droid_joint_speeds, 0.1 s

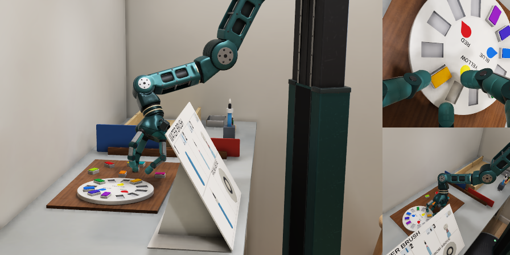R joints -2 20 57 35 -90 13, 513 127 70, 43 34 -84, 85 -47 24, 38, tips 0 -28 152, 23 13 152, -24 14 152. Torso joints 831. Camera 887 1880 567, -28 -94 -21, -96 29 1

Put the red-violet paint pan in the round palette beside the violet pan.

[0.18, 0.33, -0.49, -0.53, -0.80, -0.73, 0.72, 0.000, 0.000, 0.000, 0.000, 0.000, 0.000, 0.000, 0.000, 0.000, 0.000]
